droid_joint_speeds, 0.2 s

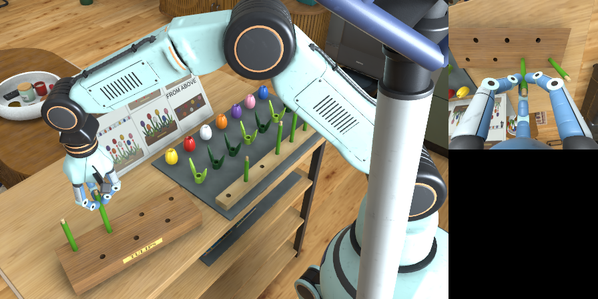R joints -37 33 78 -7 61 -8, 454 345 169, 1 1 -100, 68 73 1, 6, tips 0 -10 146, 10 6 146, -10 5 146. Torso joints 216. Base. Camera -118 590 833, 48 -55 -68, -76 -65 0

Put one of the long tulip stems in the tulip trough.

[0.00, 0.02, 0.07, -0.02, -0.11, 0.02, 1.00, 0.000, -0.033, 0.020, 0.045, 0.028, 0.037, -0.049, 0.023, 0.037, 0.000, 0.000, 0.000, 0.00]
